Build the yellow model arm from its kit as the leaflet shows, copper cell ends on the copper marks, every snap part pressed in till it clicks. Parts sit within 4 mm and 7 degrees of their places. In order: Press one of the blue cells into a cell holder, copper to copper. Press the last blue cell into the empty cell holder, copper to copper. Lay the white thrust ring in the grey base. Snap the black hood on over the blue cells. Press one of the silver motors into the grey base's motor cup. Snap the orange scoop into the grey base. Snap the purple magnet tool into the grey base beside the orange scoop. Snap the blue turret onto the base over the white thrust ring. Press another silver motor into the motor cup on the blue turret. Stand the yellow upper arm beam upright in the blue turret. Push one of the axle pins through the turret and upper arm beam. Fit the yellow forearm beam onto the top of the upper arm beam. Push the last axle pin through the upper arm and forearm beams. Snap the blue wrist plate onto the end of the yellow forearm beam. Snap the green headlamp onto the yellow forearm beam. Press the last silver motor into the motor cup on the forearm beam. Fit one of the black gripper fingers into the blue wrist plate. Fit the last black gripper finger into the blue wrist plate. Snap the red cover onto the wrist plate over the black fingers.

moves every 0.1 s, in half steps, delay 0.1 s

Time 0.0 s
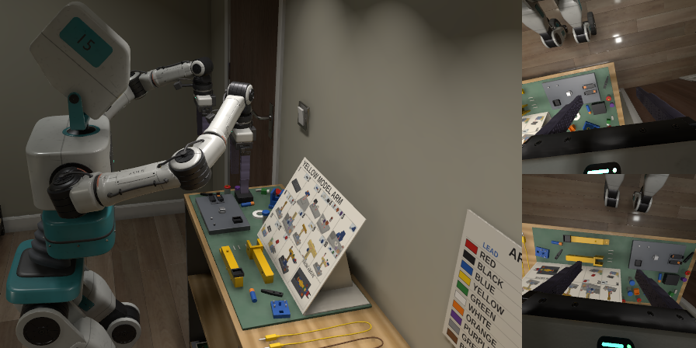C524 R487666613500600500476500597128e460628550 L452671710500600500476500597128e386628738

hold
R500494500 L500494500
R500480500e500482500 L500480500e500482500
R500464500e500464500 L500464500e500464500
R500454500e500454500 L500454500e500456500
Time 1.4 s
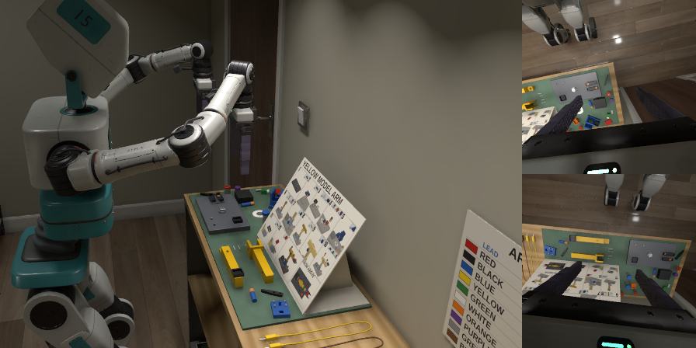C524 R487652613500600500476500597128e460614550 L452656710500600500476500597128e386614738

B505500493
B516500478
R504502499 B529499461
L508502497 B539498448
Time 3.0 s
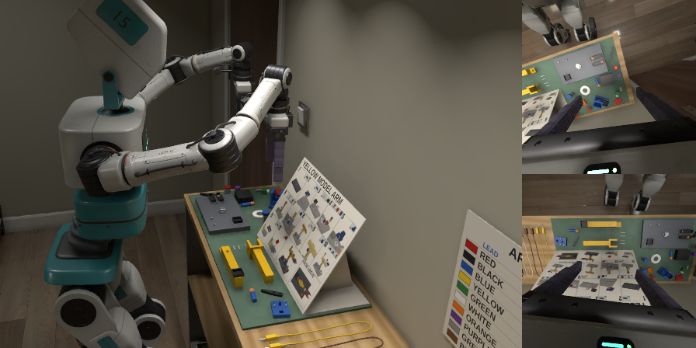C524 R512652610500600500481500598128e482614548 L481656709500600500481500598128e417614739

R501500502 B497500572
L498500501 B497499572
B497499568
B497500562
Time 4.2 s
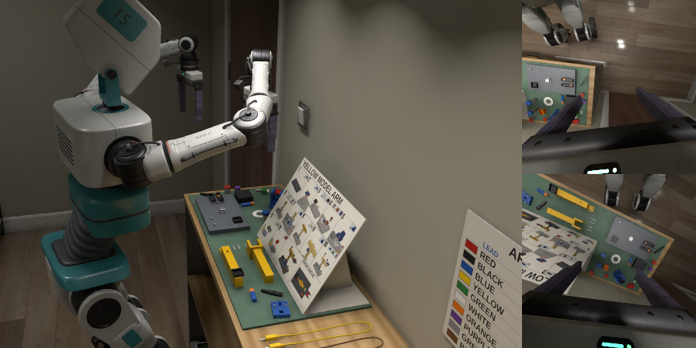C524 R502652655500600500447500585128e495614586 L437656736500600500447500585128e367614742

hold
R501510478500512500460e507494470
R501524453500524500460e511486435
R500534428500536500460e511480409
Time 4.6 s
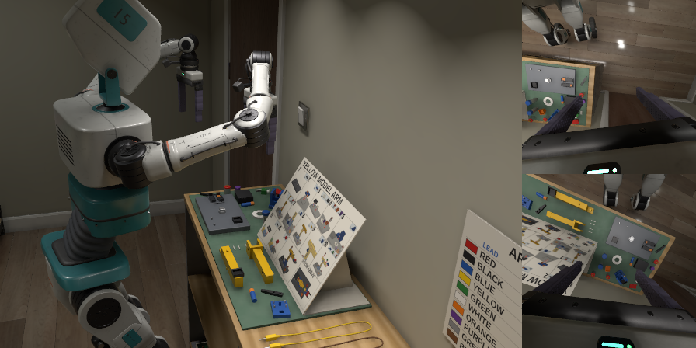C524 R502654650500600500455500589128e497612580 L437656736500600500447500585128e367614742

R499542411500544500500e509490397
R499546405501548502460e506506396
R499548405499550503460
R500546407499548503460
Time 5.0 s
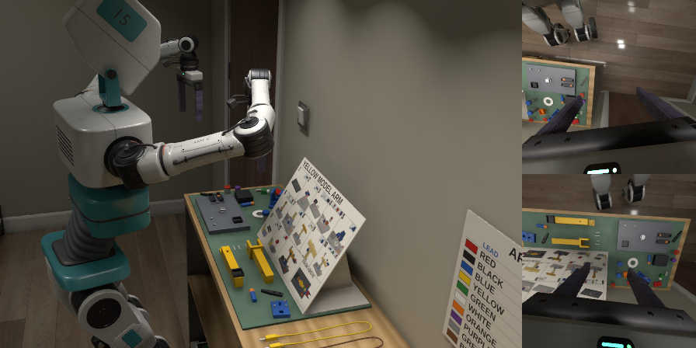C524 R501664630501600500489500599088e498613557 L437656736500600500447500585128e367614742

R500546407499548503460
R499546405498548501462
R499548405498548501500
R500546407500548500500
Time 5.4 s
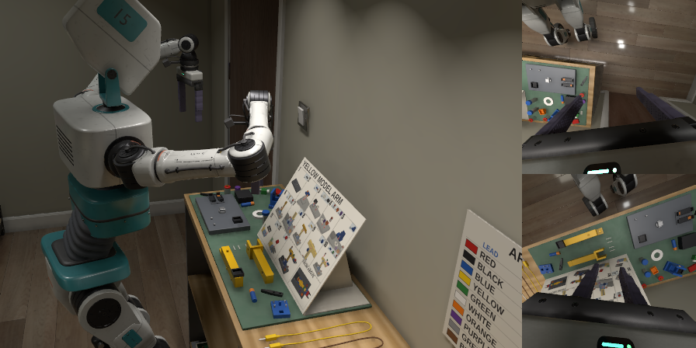C524 R501675609501600500526500596048e494620535 L437656736500600500447500585128e367614742

R500546407500548500500
R500548407499550503500
R500550407499550503500
R500550409498548501500
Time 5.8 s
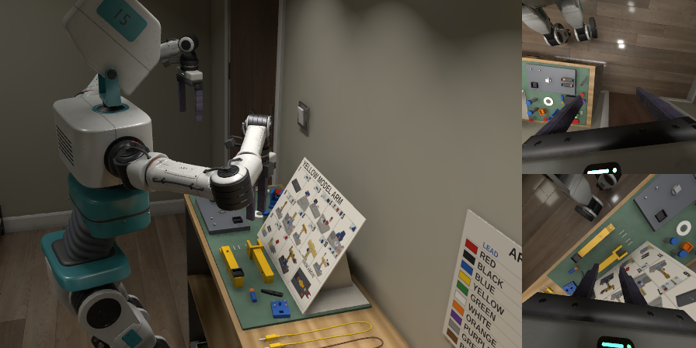C524 R500685589500600501561500580030e483628516 L437656736500600500447500585128e367614742

R500552409498548501500
R500552409498548501500
R499554411500548500500
R498556414499548498500
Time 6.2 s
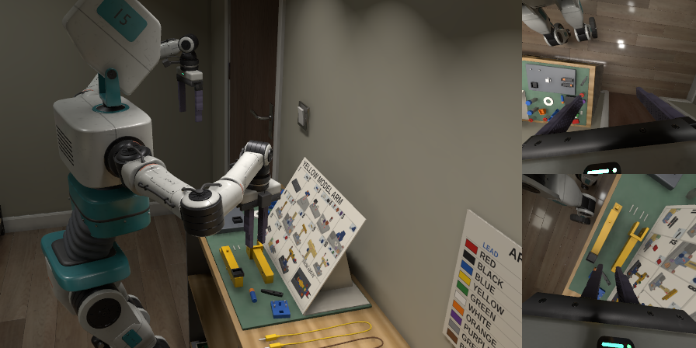C524 R500697569500600501585500552030e467635501 L437656736500600500447500585128e367614742

R499558418497546499500
R501558434498540501500
R501554453500532500500
R502542474500520500500
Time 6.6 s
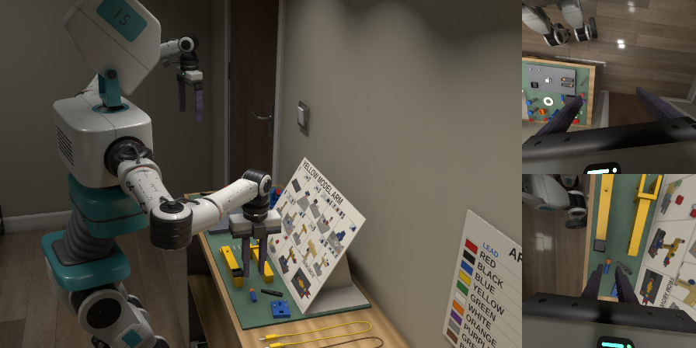C524 R500710554500600500597500523030e455637494 L437656736500600500447500585128e367614742

R501528491
R500516500
R499504503499500498500
hold
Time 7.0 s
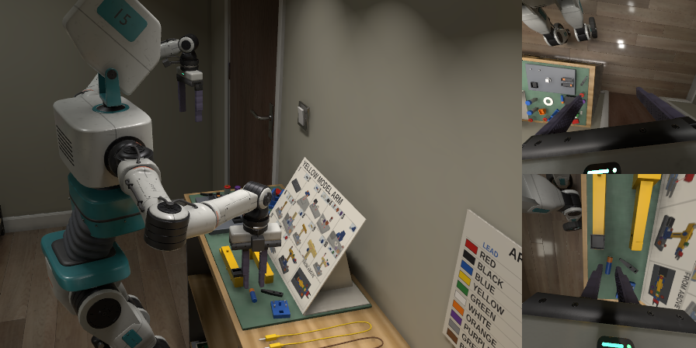C524 R500714553500600500598500520030e454637494 L437656736500600500447500585128e367614742

hold
R502500499
hold
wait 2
R500508500
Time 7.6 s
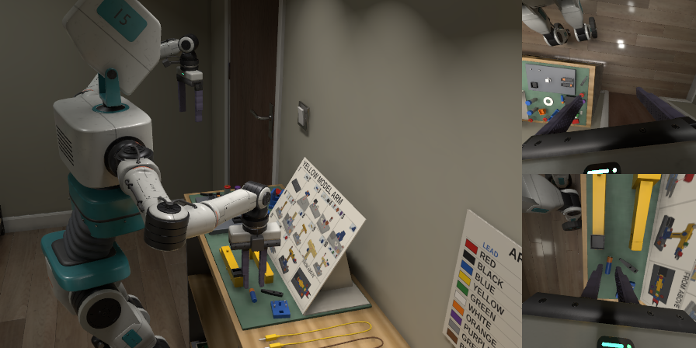C524 R500714553500600500598500520030e454637494 L437656736500600500447500585128e367614742

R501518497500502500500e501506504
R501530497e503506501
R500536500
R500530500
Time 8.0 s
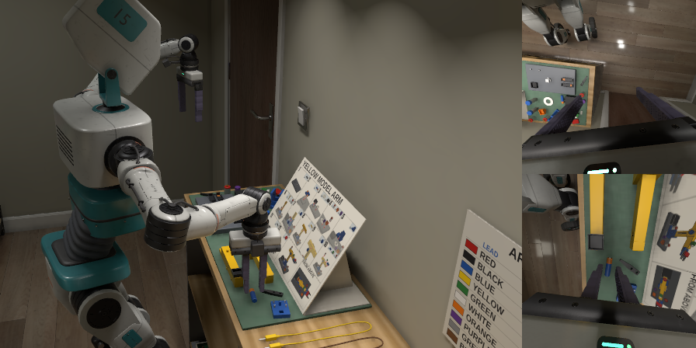C524 R500720553500600500598500519030e455637494 L437656736500600500447500585128e367614742

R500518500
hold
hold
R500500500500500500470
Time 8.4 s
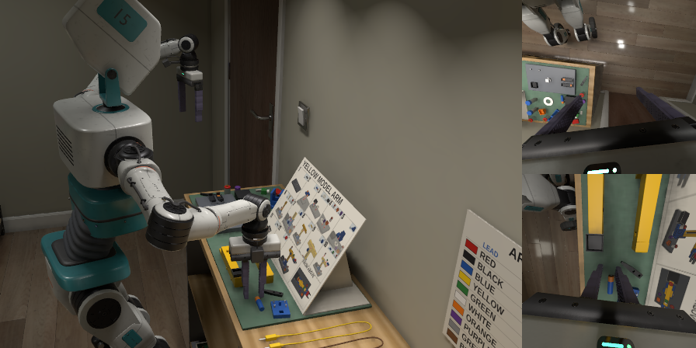C524 R500722553500600500598500519030e456637494 L437656736500600500447500585128e367614742

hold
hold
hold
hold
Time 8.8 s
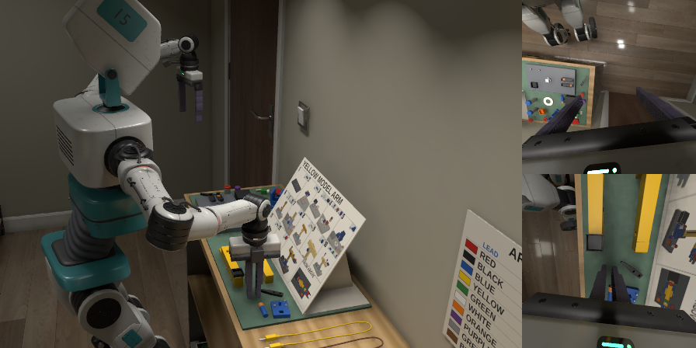C524 R500722553500600500598500519000e456637494 L437656736500600500447500585128e367614742

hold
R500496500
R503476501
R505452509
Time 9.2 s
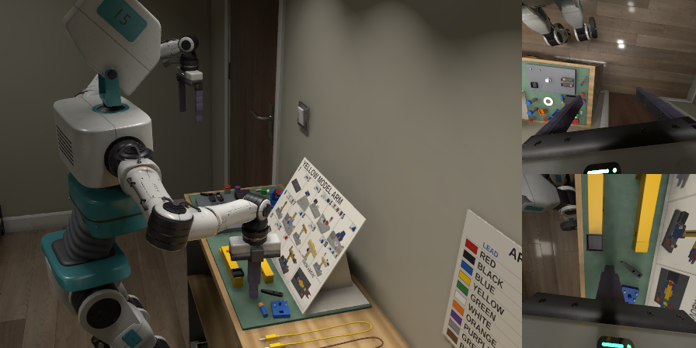C524 R500720553500600500598500519000e456637494 L437656736500600500447500585128e367614742

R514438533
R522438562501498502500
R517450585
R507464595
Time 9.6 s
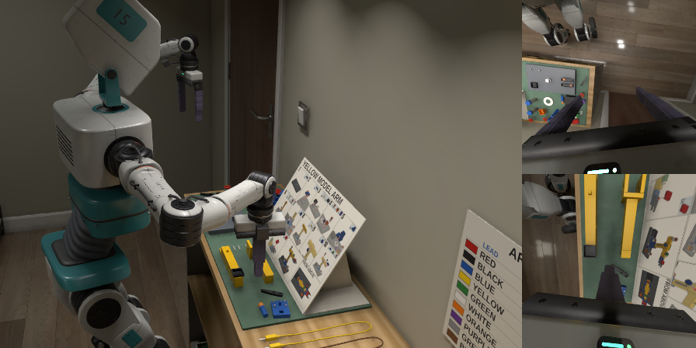C524 R504707565500600500598500520000e466636500 L437656736500600500447500585128e367614742

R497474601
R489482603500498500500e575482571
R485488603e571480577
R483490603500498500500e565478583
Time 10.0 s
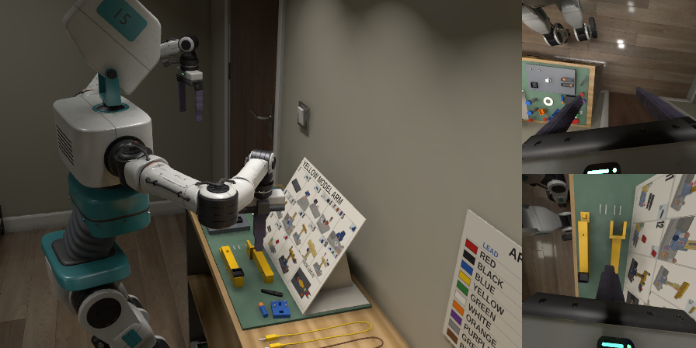C524 R502703588500600499598501521000e483632515 L437656736500600500447500585128e367613742

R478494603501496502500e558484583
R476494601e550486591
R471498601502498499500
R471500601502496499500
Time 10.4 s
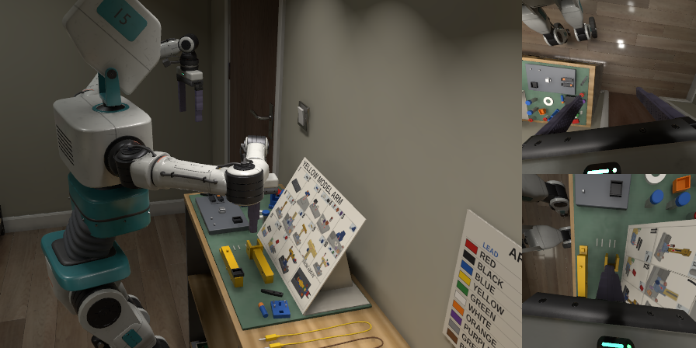C524 R497702610499600499597501523000e496628536 L437656736500600500447500585128e367614742

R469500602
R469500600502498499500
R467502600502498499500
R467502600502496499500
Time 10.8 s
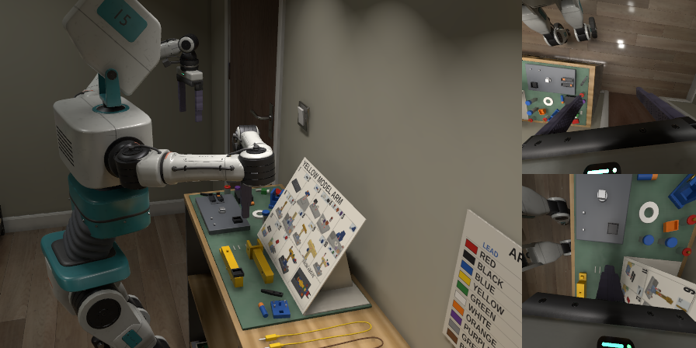C524 R490702633499600499597501525000e501628559 L437656736500600500447500585128e367614742

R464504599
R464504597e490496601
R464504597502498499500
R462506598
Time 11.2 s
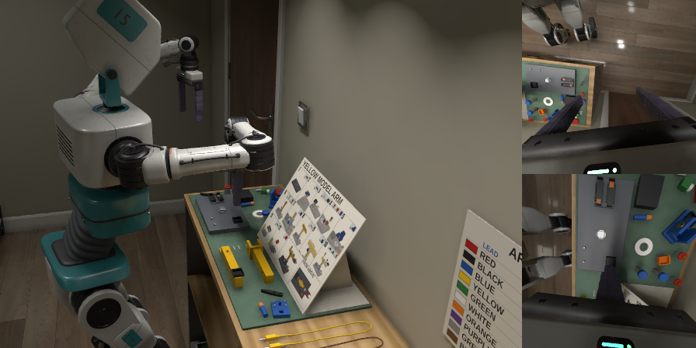C524 R482703655499600499596501526000e499628582 L437656736500600500447500585128e367614742

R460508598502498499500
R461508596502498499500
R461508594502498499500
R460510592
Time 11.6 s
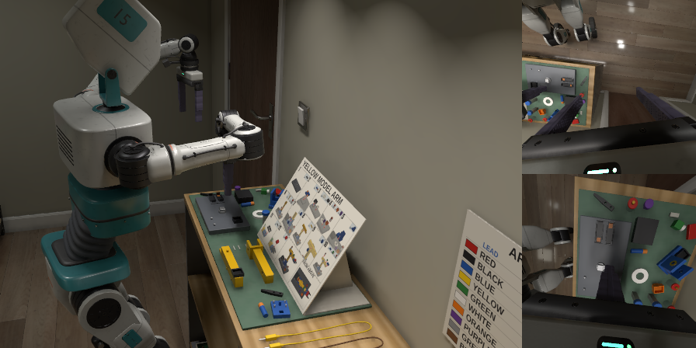C524 R474705676499600499596501528000e491630604 L437656736500600500447500585128e367614742

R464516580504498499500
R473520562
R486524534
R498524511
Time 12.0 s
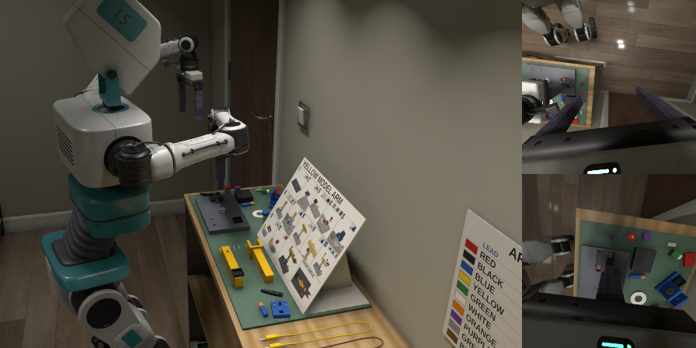C524 R467709690500600500596501528000e482633617 L437656736500600500447500585128e367614742

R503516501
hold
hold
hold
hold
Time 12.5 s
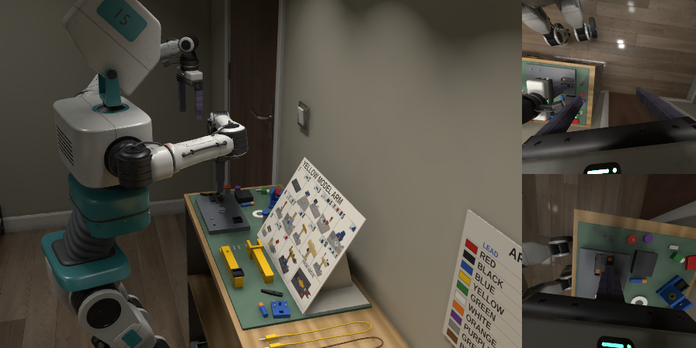C524 R468711690500600500596500529000e482635617 L437656736500600500447500585128e367614742

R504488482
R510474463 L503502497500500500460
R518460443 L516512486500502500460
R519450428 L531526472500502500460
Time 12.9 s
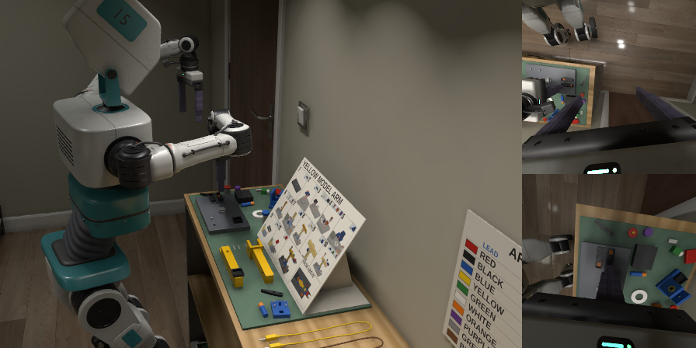C524 R470706683500600501596500529000e488631609 L439657735500600500447500585128e368614742

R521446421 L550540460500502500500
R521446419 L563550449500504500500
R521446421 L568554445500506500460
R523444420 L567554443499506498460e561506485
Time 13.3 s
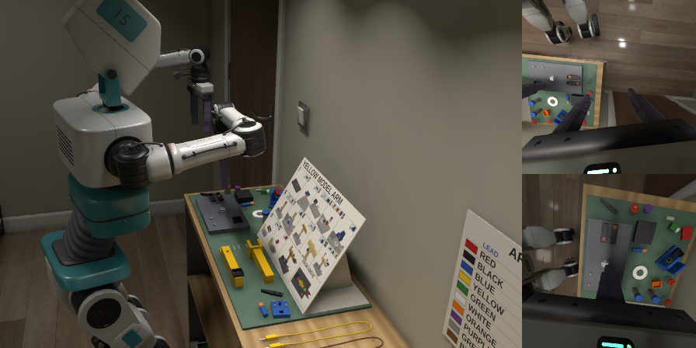C524 R474694665500600501596499529000e496624592 L451667724499600500450499586088e380616740

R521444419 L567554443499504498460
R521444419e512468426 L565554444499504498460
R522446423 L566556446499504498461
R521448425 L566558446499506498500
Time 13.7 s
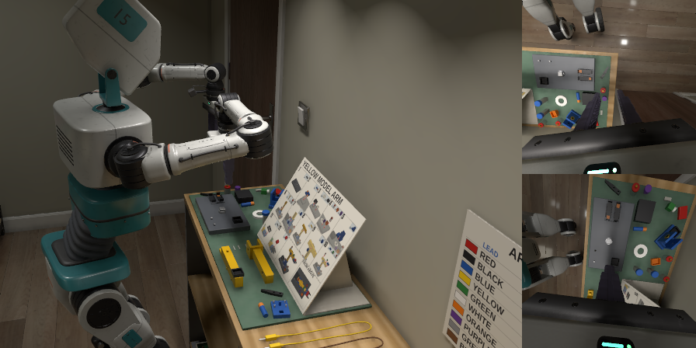C524 R479681648500600501596499529000e499618574 L466679711499600500453500588021e395619735

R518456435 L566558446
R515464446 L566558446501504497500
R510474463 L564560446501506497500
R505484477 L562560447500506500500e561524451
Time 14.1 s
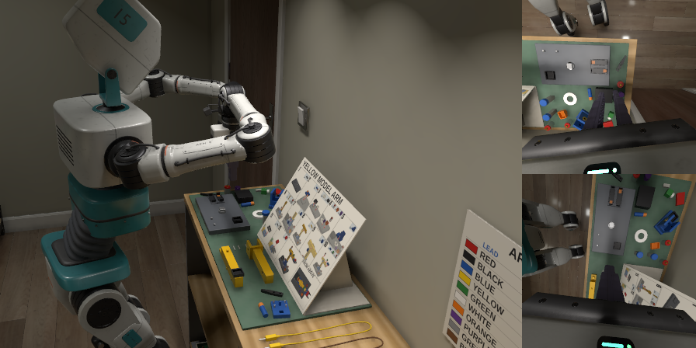C524 R482673636500600501596500528000e499616562 L480693699500600500456500590020e410625726

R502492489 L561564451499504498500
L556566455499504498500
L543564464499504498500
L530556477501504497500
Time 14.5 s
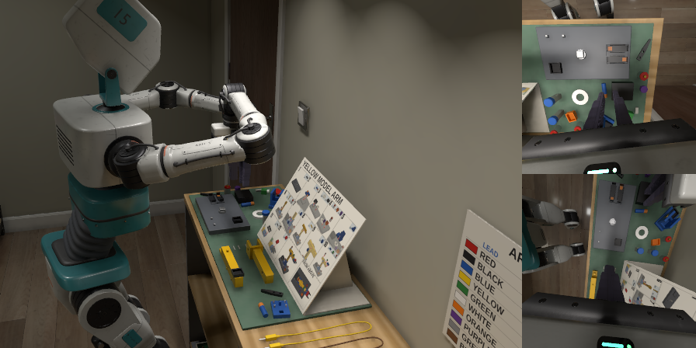C524 R482672634500600501596500529000e499615561 L491705690499600499459500591020e420631717

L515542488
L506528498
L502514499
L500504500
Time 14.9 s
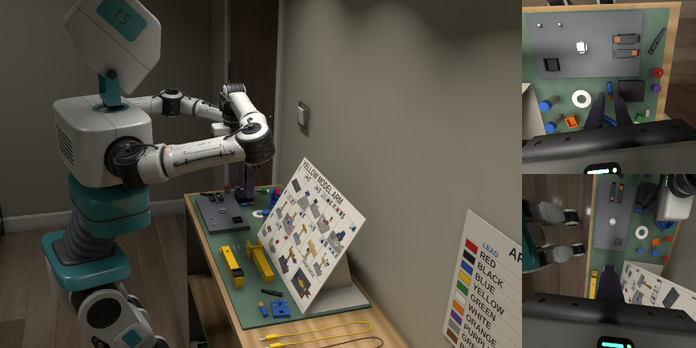C524 R482672634500600500596500529000e499615561 L494714687500600500460500592020e423637712

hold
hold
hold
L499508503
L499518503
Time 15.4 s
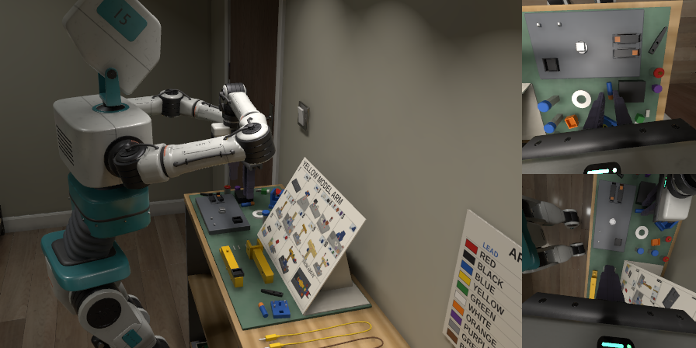C524 R482672634500600500596500529000e499615561 L493714687500600500460500592020e423637712

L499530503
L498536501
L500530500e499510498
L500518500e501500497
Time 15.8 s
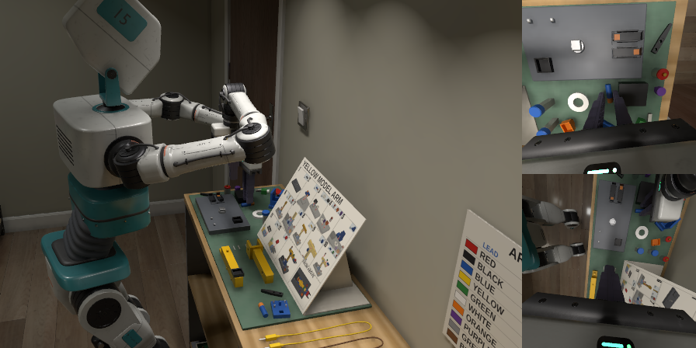C524 R482672634500600500596500529000e499615561 L493721688500600500460500592020e423640712

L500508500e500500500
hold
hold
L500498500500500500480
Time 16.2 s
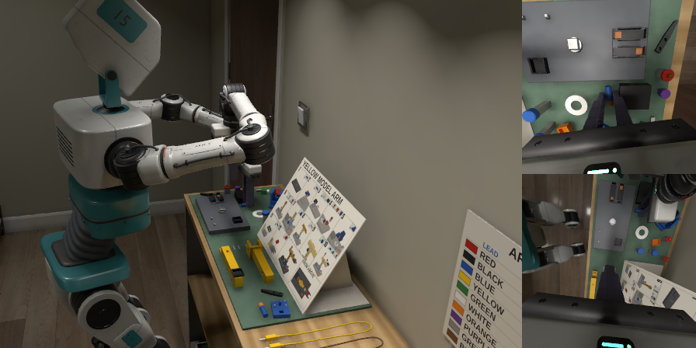C524 R482672634500600501596500528000e499616561 L493722688500600500460500592020e423640712

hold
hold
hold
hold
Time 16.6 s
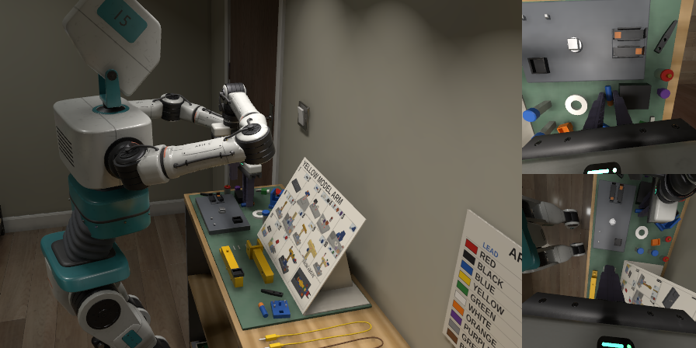C524 R482672634500600500596500529000e499616561 L493722688500600500460500592014e423640712

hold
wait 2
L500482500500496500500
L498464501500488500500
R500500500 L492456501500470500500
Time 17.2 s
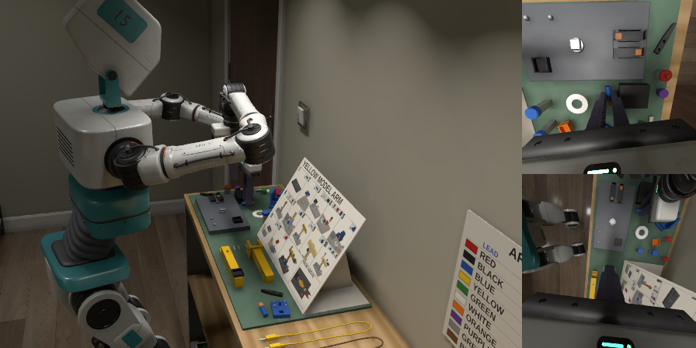C524 R482672634500600500596500529000e499616561 L493718688500600500456500590013e423638713

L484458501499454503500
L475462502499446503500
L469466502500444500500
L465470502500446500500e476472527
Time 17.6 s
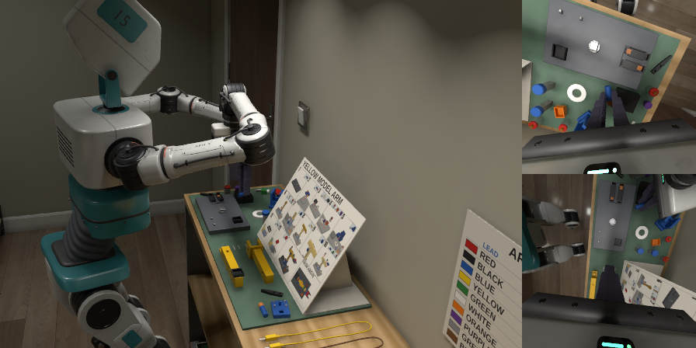C524 R482672634500600500596500529000e499616561 L488710688500600500425500566013e419634717

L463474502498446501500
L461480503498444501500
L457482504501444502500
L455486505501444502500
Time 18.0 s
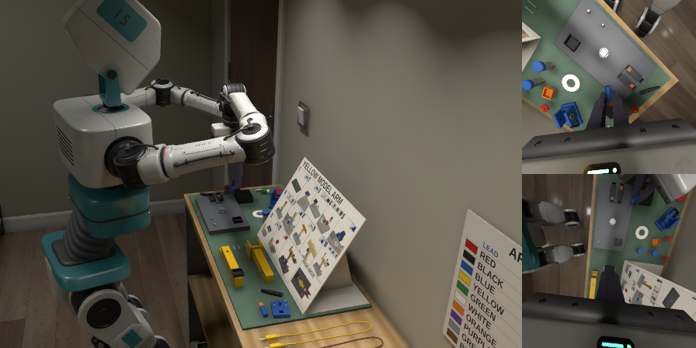C524 R482672634500600500596500529000e499615561 L479705689500600500405500530013e413629724

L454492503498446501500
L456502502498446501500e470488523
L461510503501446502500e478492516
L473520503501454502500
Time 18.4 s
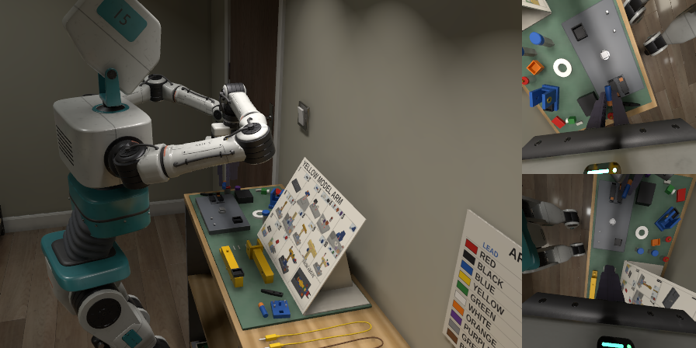C524 R482672634500600501596500529000e499615561 L470705690500600500401500489013e406627729

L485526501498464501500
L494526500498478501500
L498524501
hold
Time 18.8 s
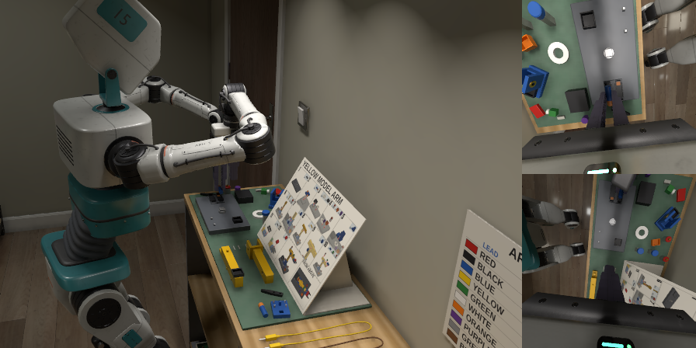C524 R482672634500600500596500529000e499615561 L468711690500600499404500471013e405630730

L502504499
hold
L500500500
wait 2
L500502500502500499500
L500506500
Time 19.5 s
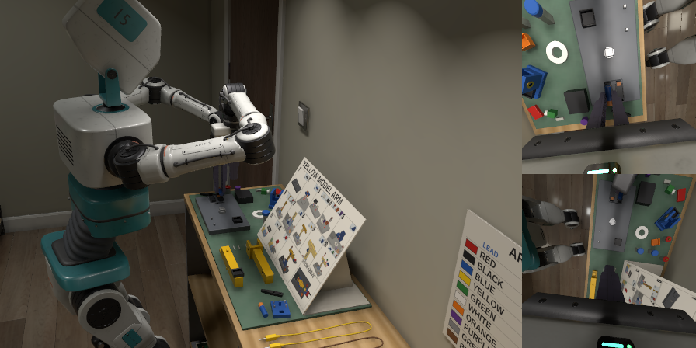C524 R482672634500600500596500529000e499615561 L468711690500600500404500471013e405630730

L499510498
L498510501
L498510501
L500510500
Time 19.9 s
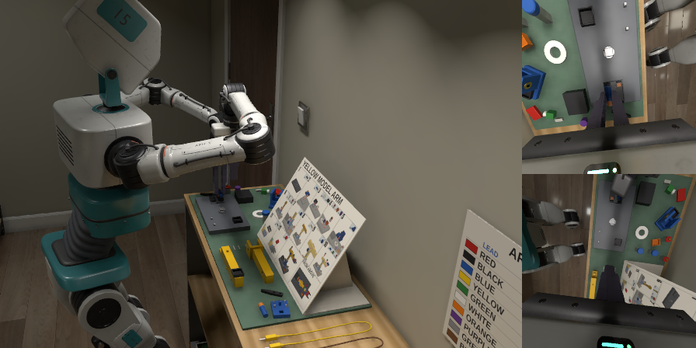C524 R482672634500600500596500529000e499615561 L467713690500600500404500471013e405631730

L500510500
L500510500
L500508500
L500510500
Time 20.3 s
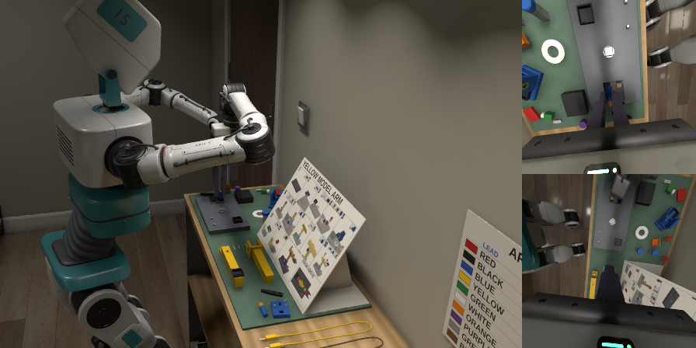C524 R482672634500600500596500529000e499615561 L468715690500600500404500471013e406632730

L500514500
L500516500
L500514500
hold
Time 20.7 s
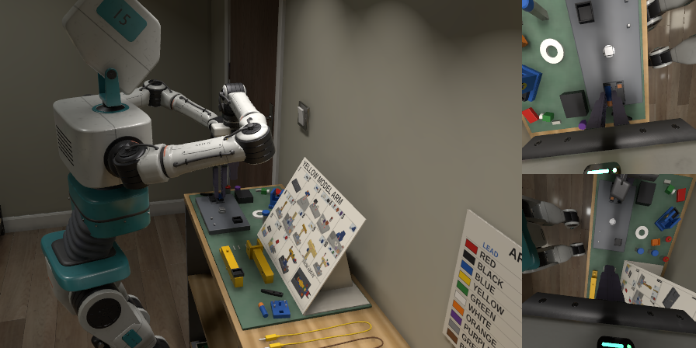C524 R482672634500600501596500529000e499615561 L468716690500600500404500471013e406633730

L500508500
L500504500
L500500500
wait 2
L500500500500500500514
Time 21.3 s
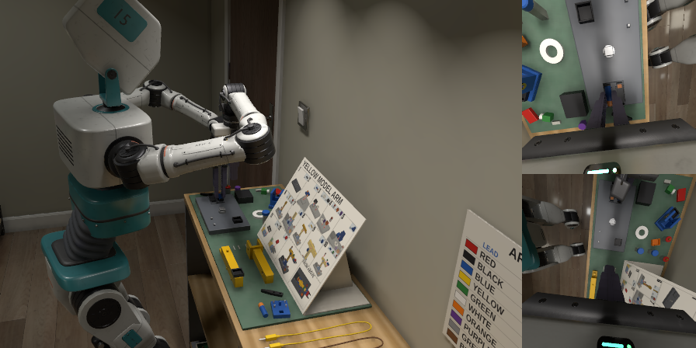C524 R482672634500600500596500529000e499615561 L468716690500600500404500471013e406633730

L500500500500500500505
hold
hold
hold
hold
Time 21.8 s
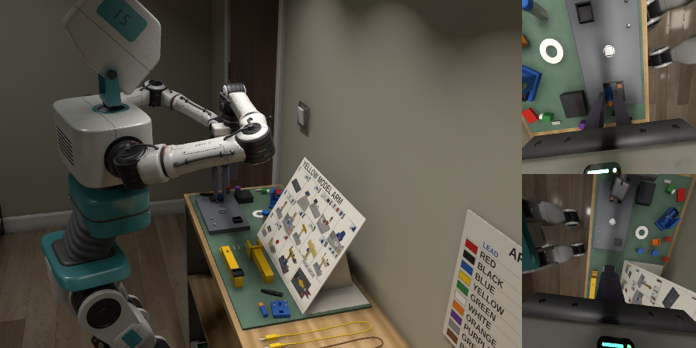C524 R482672634500600500596500529000e499615561 L468716690500600500404500471018e406633730

R504502499500502500520 L500494500
R516506492500514500500 L496474501
R530510481502528499500 L490450508500502500500e489470506
R539516467502542499500 L472434524500504500500e463462521
R544522455504554499500 L452428540500506500500e443462530
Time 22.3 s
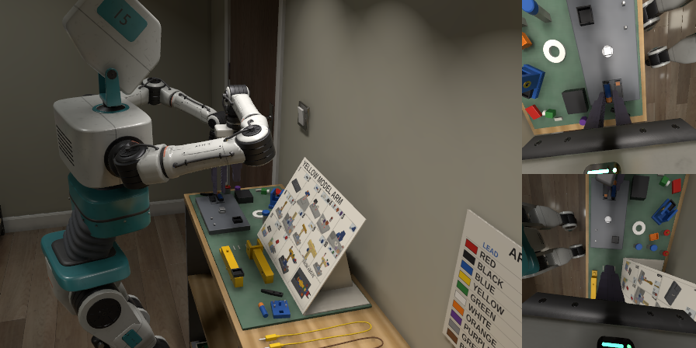C524 R487674631500600501599500514016e499617555 L466709692500600500404500472018e402628732

R542524450504556499500 L440432548500506500500e431466532
R539524446504556499500 L435436552501506502500
R534524444504556501500 L433442557499506503500
R531524443504556501500 L429446558499506503500
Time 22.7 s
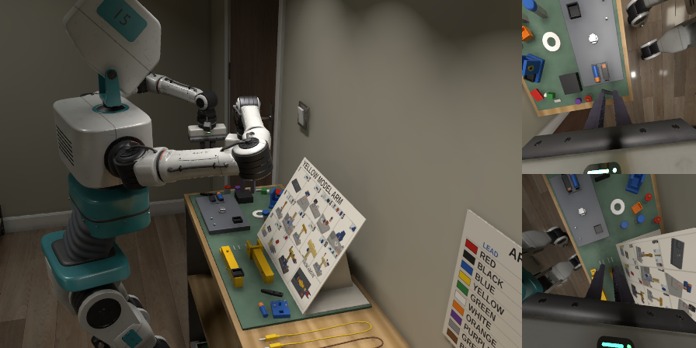C524 R496679620502600504596500471020e496621540 L453694703501600501403501477018e384622740

R528524440503556501500 L427448559501506502500
R528524440503556503500e474514437 L429448558501508502500
R525524438503556503500e470512436 L429450558501508502500
R523522437503556503500 L431452558501506502500
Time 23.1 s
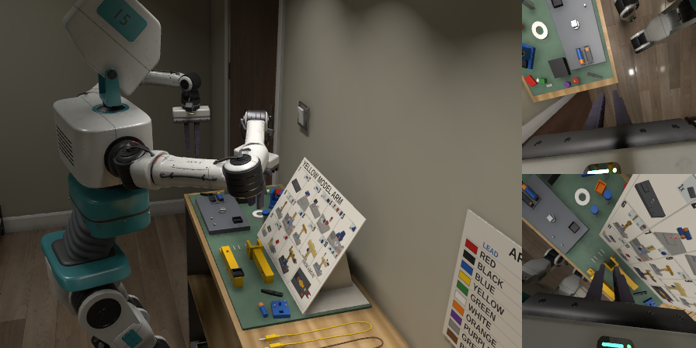C524 R502685606502600507574503433020e490625526 L437682716501600500402501482018e365620743

R521524438504556505500 L439458551499504503500
R518524437504556505500 L450466540499504503500
R518524435504556505500 L467478528501504502500
R516522435502554506500 L481486517
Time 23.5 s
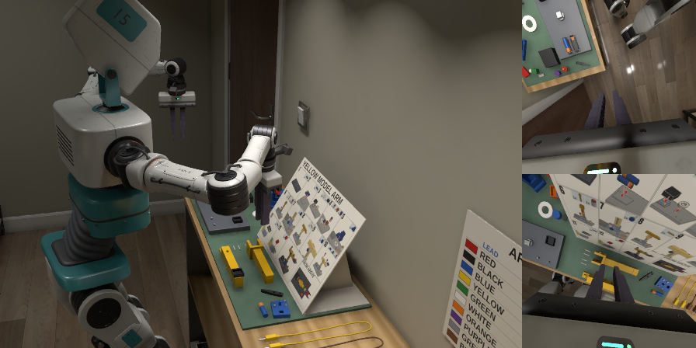C524 R506690592502600509539508408020e481630513 L425673726501600500401501485018e353621743

R514522436502554506500 L490494508
R511524435503556508500
R509524433503556508500
R507522434503556508500
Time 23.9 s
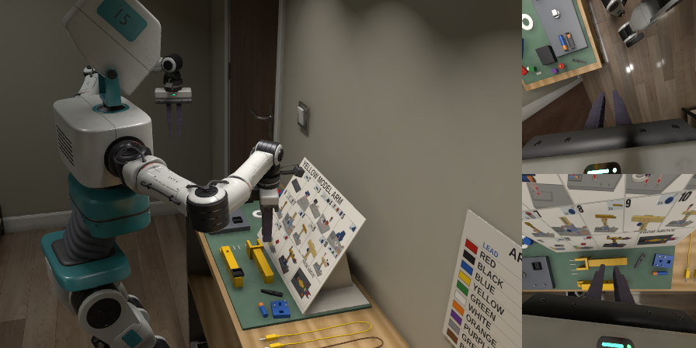C524 R508694580501599511502511401020e473633505 L423672727500600500401500486018e352622743

R505520435501554508500
R504522433501554510500
R502522434501556510500
R501522434501556510500e454514478
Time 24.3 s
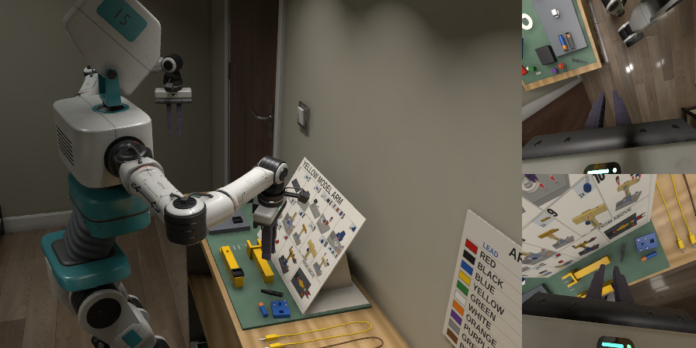C524 R510700563499599513455512412020e460636496 L423672727500600500401500486018e352621743

R496522434499554511500e457516479 Le497492499
R494522434499554511500
R492524435499554511500
R489526438500552513500
